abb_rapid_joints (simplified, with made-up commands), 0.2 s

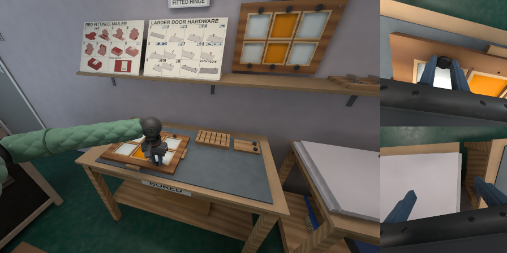R joints -59 85 81 126 101 -109 33, 485 -560 286, 0 0 -100, 0 100 0, 110. L joints 76 56 -83 125 80 -90 59, 619 220 43, 0 1 -100, 17 99 1, 26. Torso joints 443. Base. Head 6 32. Camera 147 7 564, 84 9 -54, 10 -99 0
T_ROB_R: MoveAbsJ [-58.7,85.3,81.3,125.8,101.4,-109.4,33.2], v10, fine, tool0;
T_ROB_R: g_MoveTo 110.0;
T_ROB_L: MoveAbsJ [76.1,56.1,-83.3,124.8,80.3,-90.4,58.6], v10, fine, tool0;
T_ROB_L: g_MoveTo 26.0;
Set_torso [443.5];
Set_base [0.0,0.0,0.0];
Set_head [5.9,32.0];

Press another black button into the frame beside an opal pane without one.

T_ROB_L: MoveAbsJ [76.1,56.1,-83.3,124.8,80.4,-90.5,58.6], v10, fine, tool0;
T_ROB_L: g_MoveTo 33.6;
Set_base [-0.1,0.1,0.0];
